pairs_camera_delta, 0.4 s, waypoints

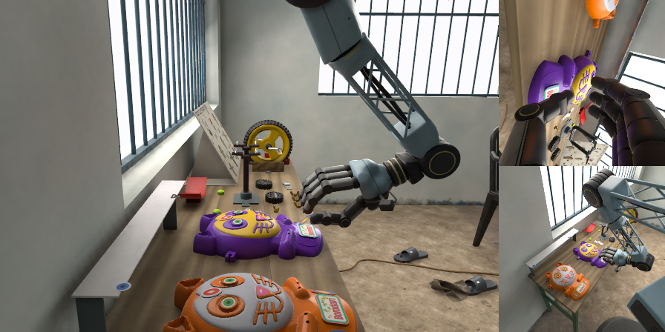R 148 96 847, -89 43 17, -46 -80 -39, 27, tips 0 -26 176, 30 24 178, 0 24 178, -30 24 178. Camera 1168, 1 -97 -25

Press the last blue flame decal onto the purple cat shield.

position x=+3 y=+25 z=-11 rotation rx=+7.4 ry=-2.6 rz=+2.5 grip=+1 thumb thumb_x=+0 thumb_y=+0 thumb_z=+0 index index_x=+0 index_y=+0 index_z=+0 middle middle_x=+0 middle_y=+0 middle_z=+0 ring ring_x=+0 ring_y=+0 ring_z=+0
